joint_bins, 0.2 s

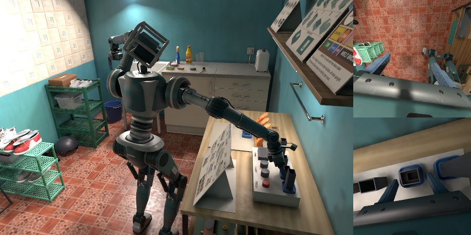R joints 78 124 -116 75 -86 35 29, 44 -805 90, 10 -41 -91, -97 -26 0, 75. L joints 147 -10 110 101 35 78 106, 314 474 412, 0 0 -100, 0 -100 0, 110. Torso joints 393. Base. Camera -1076 -849 870, 78 46 -43, 49 -87 -3

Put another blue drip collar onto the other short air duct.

114 136 152 137 130 141 127 174 128 128 128 128 128 128 128 255 128 128 128 128
